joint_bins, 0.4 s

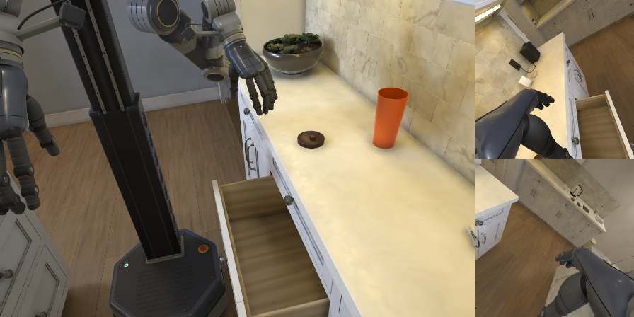R joints -3 87 -57 67 39 -99 54, 590 49 1254, 0 0 -100, 100 0 0, 96, tips 15 -12 123, 21 106 124, 4 106 125, -13 107 122, -28 104 102. L joints -50 -47 112 141 61 -99 13, 251 396 1138, 0 -1 -100, -92 -40 0, 96, tips 15 12 123, 21 -106 124, 4 -106 125, -13 -107 122, -28 -104 102. Torso joints 723. Camera 983 267 1498, -81 10 -58, 19 98 -9

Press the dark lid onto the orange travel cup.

128 128 128 128 128 128 128 255 128 128 128 128 128 128 128 128 128 128 128 128 128 128 128 216 174 48 120 57 154 103 255 128 128 128 128 128 128 128 128 128 128 128 128 128 128 128 128
